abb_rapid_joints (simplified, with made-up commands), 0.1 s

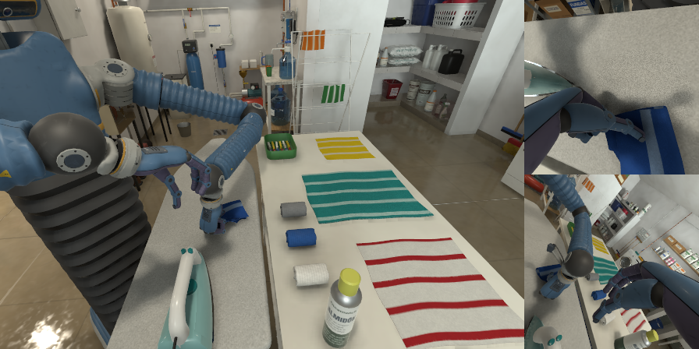R joints 104 34 -99 112 111 -34 -15, 601 99 1181, 2 24 -97, 9 97 24, 37, tips 15 16 144, 23 67 142, 6 68 142, -10 68 138. L joints 55 54 -72 124 69 -94 -16, 488 269 894, -10 61 -78, -7 78 62, 10, tips 44 -10 142, 17 -33 138, 7 -37 65, -9 -36 58. Torso joints 466. Camera 1014 -113 1514, -55 62 -55, 76 65 -3
T_ROB_R: MoveAbsJ [103.9,33.8,-99.3,111.9,111.1,-33.9,-14.6], v10, fine, tool0;
T_ROB_R: g_MoveTo 36.5;
T_ROB_R: Set_thumb [15.2,16.0,144.4];
T_ROB_R: Set_index [23.0,67.4,141.9];
T_ROB_R: Set_middle [6.0,67.8,142.0];
T_ROB_R: Set_ring [-10.3,67.9,137.6];
T_ROB_L: MoveAbsJ [55.1,53.6,-72.1,124.0,68.6,-93.8,-16.2], v10, fine, tool0;
T_ROB_L: g_MoveTo 9.8;
T_ROB_L: Set_thumb [43.8,-10.1,142.2];
T_ROB_L: Set_index [17.1,-32.9,138.4];
T_ROB_L: Set_middle [6.8,-36.8,65.4];
T_ROB_L: Set_ring [-8.9,-35.8,58.0];
Set_torso [465.9];

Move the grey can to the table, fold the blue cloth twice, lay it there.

T_ROB_R: Set_thumb [14.8,14.6,144.0];
T_ROB_R: Set_index [23.0,66.8,141.8];
T_ROB_R: Set_middle [6.0,67.3,141.9];
T_ROB_R: Set_ring [-10.3,67.1,137.7];
T_ROB_L: g_MoveTo 2.8;
T_ROB_L: Set_thumb [43.8,-16.1,142.2];
T_ROB_L: Set_index [17.1,-32.7,138.1];
T_ROB_L: Set_middle [7.0,-37.0,65.9];
T_ROB_L: Set_ring [-8.8,-35.8,57.9];
